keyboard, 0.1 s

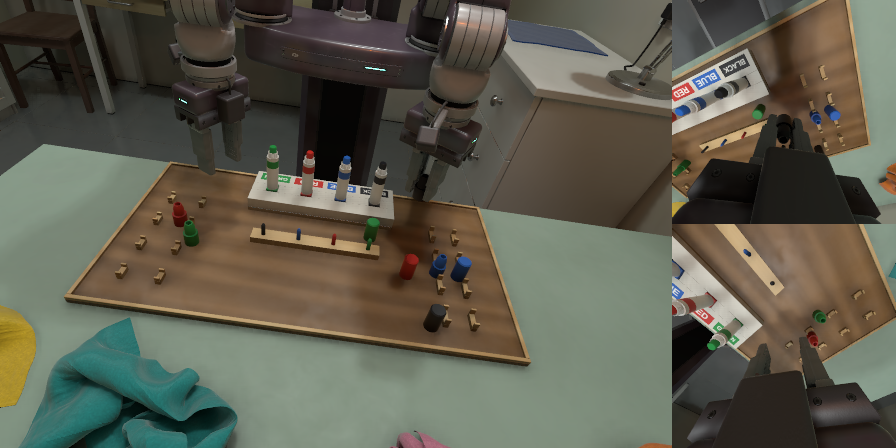R -143 330 508, 1 100 0, -57 1 -82, 43. L 177 329 483, 2 100 6, 79 2 -62, 22. Base. Camera 465, 8 66 75, 99 -12 0

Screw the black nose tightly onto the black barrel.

R> a17 f12 s5 q4 L> a10 r5 w15 i2 l1 x22
